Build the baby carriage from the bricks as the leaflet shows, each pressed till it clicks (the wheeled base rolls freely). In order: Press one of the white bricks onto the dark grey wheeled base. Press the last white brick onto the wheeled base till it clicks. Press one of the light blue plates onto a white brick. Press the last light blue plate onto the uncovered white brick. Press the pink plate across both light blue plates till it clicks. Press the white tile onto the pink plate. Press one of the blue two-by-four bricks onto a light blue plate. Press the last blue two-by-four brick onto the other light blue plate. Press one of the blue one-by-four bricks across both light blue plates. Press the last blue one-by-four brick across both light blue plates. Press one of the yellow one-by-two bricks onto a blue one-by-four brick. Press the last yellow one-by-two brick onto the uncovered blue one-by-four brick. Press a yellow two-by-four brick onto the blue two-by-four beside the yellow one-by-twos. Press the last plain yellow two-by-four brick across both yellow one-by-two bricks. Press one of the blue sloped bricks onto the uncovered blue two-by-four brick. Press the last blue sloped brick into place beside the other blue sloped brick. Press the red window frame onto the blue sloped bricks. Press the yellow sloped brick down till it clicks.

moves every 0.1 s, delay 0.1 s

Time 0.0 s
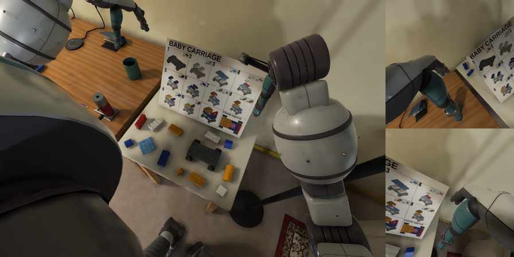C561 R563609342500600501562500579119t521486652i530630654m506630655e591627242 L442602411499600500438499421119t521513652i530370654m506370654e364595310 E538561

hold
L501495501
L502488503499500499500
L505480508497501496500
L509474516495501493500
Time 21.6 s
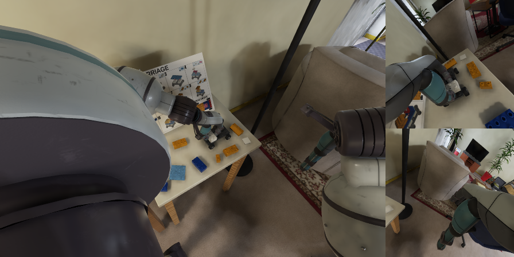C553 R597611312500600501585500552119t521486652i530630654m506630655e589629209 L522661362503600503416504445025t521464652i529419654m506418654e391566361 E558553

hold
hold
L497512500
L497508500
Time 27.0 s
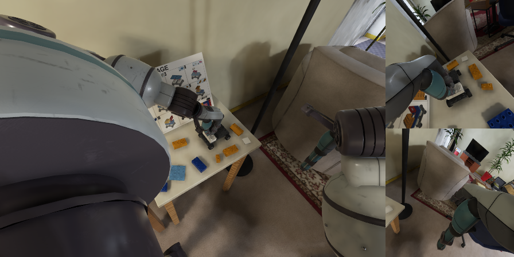C553 R597611311500600501585500552119t521486652i530630654m506630655e588629209 L521655362500600500416500445000t521452654i529435654m506435654e392558363 E558553

L500504500t501488496i500509497
L500505499t500496499i500503499m500501500
L500505500t501498500i500502500
L499508500t502490496i500507497m500502499
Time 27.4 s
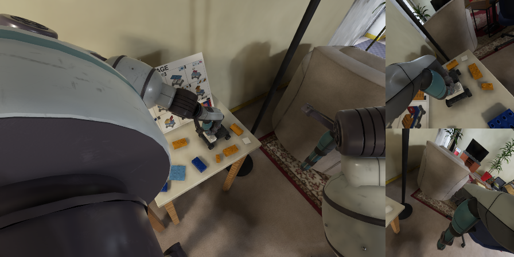C553 R597611311500600501585500552119t521486652i530630654m506630655e588629209 L521656362500600500416500445000t521450653i530437654m506438653e392558364 E558553

L499512500t503481493i499512495m500505497
L498515500499500501500t504477491i499514493m500506497
L498517500i499515494
L497519499
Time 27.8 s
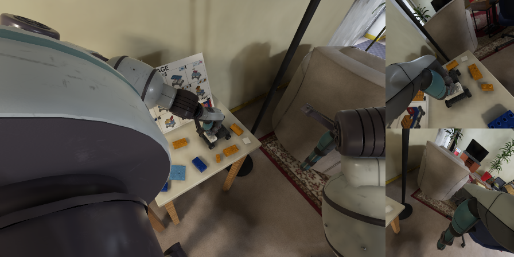C553 R597611312500600501585499552119t521486652i530630654m506630655e589629209 L522656362501600501416501445000t519450653i529438654m506439653e394558365 E558553

L496519499
Lt505477491
hold
hold
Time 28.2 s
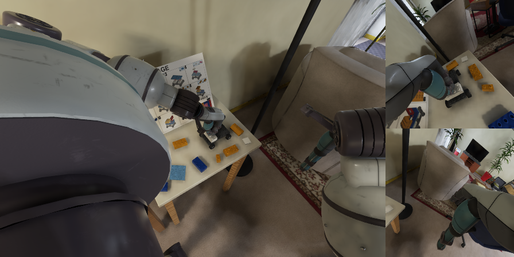C553 R597612312500600501585500552119t521486652i530630654m506630655e589629209 L523656363501600501416501446000t519450653i529440654m506440653e395557366 E558553

L495514499
L495510499e499501499
L496506499e498499499
L497503499
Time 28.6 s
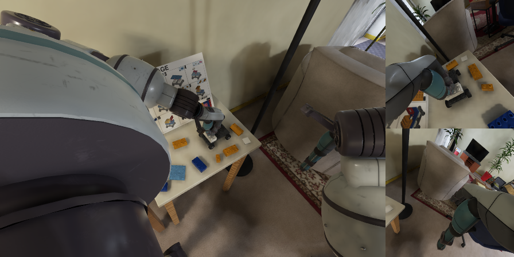C553 R597611312500600501585500552119t521486652i530630654m506630655e588629209 L522656362500600500416500445000t519450653i529440654m506440653e394557366 E558553

L498502500
hold
L499502500
Lt504481493i499510495m501502499
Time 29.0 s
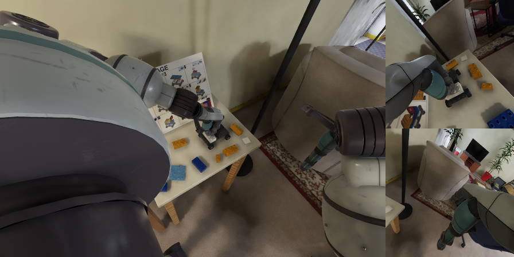C553 R597611311500600501585500552119t521486652i530630654m506630655e588629209 L521656362500600500416500445000t519449653i530439654m506440653e393557365 E558553

L499501500i499509496
L498495500500501500500t503495497i500498499m500491501
L495488498500504500500t502520502i501479502m499472503
L489486495500510500500t502536502i501466501m499458503e478505480
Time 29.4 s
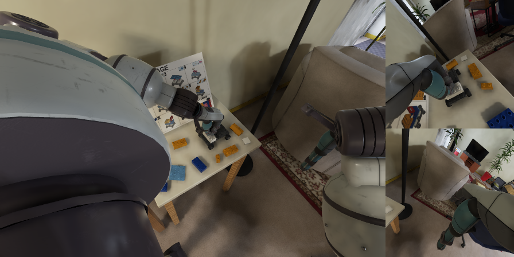C553 R597611311500600501585500552119t521486652i530630654m506630655e588629209 L520655362500600500416500446000t520448652i529436654m506437653e392557364 E558553

L483489493500515501500t501537502i500468501m500471501e473506475
L480493493500518501500t500525499i500480499m501485498
L480496493500519500500t500511499i500489499m500494498
L481498493500519500500t500504499e483487486
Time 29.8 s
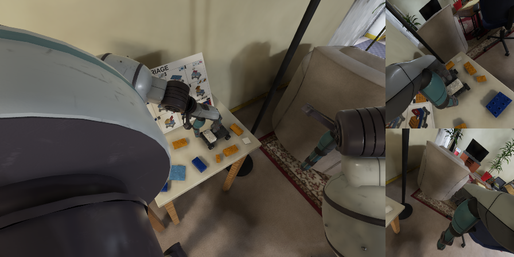C553 R597611312500600501585500552119t521486652i530630654m506630655e588629209 L515650359499600500407499463065t522485654i530401655m506399655e382558355 E558553

L481500492500519500500m500497500e484490486
L480500492500519500500e487491487
L479501492500519500500i500499500e487491488
L480501492500520501500e489494490
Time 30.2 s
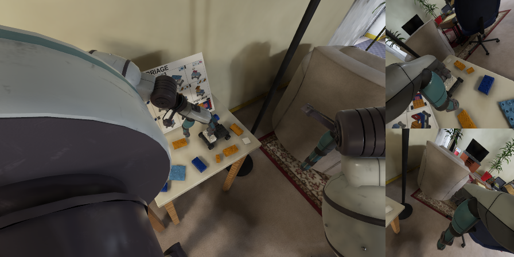C553 R597612312500600501585500552119t521486652i530630654m506630655e588629208 L506650356500600500401500490073t522489653i530396655m506395654e375554348 E558553

L480503492499520501500e491499490
L482501493499519501500e491503489
L481503492500519501500e490507487
L480504491500519501500e491514485
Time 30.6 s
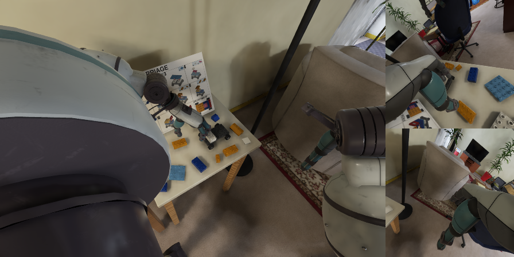C553 R597611311500600501585499552119t521486652i530630654m506630655e588629209 L498650352500600500402500518074t522489653i530395655m506395654e370552343 E558553

L480503492500519500500e492516484
L480504492499520500500e493518485
L481504492499520500500e496517488
L481505492499519501500e498511493
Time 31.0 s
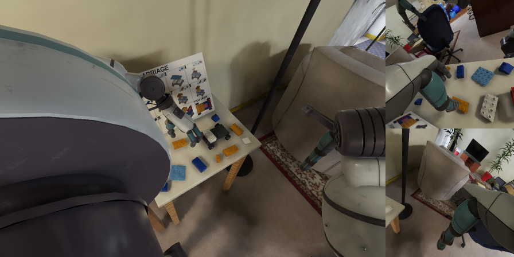C553 R597611312500600501585499552119t521486652i530630654m506630655e588629209 L490651349501600501410500544074t522489653i530395655m506395654e366559336 E558553

L481505493500519501500e500510495
L481506492500519501500e499513493
L481507492500519501500e501509497
L481507492500520501500
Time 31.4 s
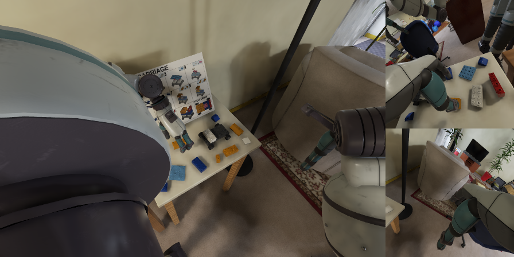C553 R597612311500600501585500552119t521486652i530630654m506630655e588629209 L482653346501600500426501567074t522489653i530395655m506395654e365564332 E558553

L481507493500520502500
L481509493500519502500
L482509493500519501500
L482511493500519501500
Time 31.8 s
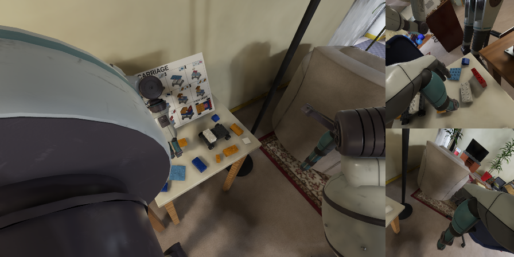C553 R597612312500600501585500552119t521486652i530630654m506630655e588629208 L474656342501600500447500585074t522489653i530395655m506395654e366564334 E558553

L484512494500518501500e507491514
L488515495500514501500
L492516497500509501500
L497511499
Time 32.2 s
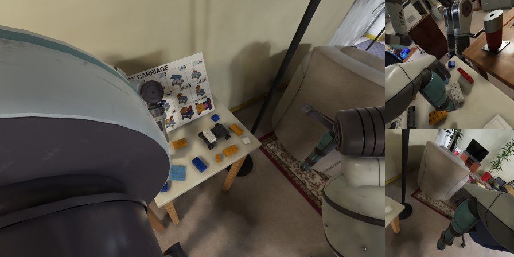C553 R596611311500600500585500552119t521486652i530630654m506630655e588629209 L467661339500600500470500595074t522489653i530395655m506395654e367560338 E558553

L499504500
hold
hold
L499502501
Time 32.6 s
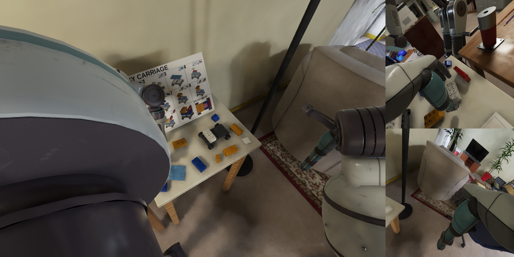C553 R596611311500600501585500552119t521486652i530630654m506630655e588629209 L467663339500600500473500596074t522489653i530395655m506395654e369560339 E558553

L499505502501501500500
L499510502
L500513501500500500500
L500512500
